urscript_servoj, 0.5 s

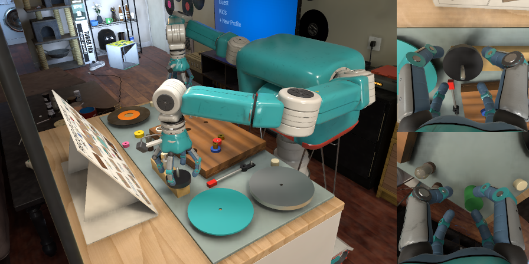R joints 93 92 -64 134 -67 91 -21, 337 -305 104, 1 0 -100, -9 -100 0, 44, tips 0 -29 123, 29 0 123, 0 29 123, -29 0 123. L joints 99 38 -71 61 -85 96 0, 597 158 77, 1 0 -100, 71 -71 1, 76, tips 0 45 123, 45 0 123, 0 -45 123, -45 0 123. Torso joints 274. Base. Camera 883 797 584, -42 -76 -49, -86 52 -6
servoj([1.6314, 1.6105, -1.1244, 2.3339, -1.1757, 1.5883, -0.3622]) # right
rq_move(165) # right
set_thumb([0.000, -0.029, 0.123]) # right
set_index([0.029, 0.000, 0.123]) # right
set_middle([0.000, 0.029, 0.123]) # right
set_ring([-0.029, 0.000, 0.123]) # right
servoj([1.7341, 0.6602, -1.2415, 1.0722, -1.4848, 1.6828, -0.0056]) # left
rq_move(102) # left
set_thumb([0.000, 0.045, 0.123]) # left
set_index([0.045, 0.000, 0.123]) # left
set_middle([0.000, -0.045, 0.123]) # left
set_ring([-0.045, 0.000, 0.123]) # left
set_torso([0.274])
set_base([0.000, 0.000, 0.0000])

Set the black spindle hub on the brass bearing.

servoj([1.5427, 1.7356, -1.1389, 2.3584, -1.2197, 1.5350, -0.4882]) # right
servoj([1.7342, 0.6605, -1.2416, 1.0736, -1.4852, 1.6824, -0.0046]) # left
rq_move(101) # left
set_base([0.000, 0.000, -0.0001])
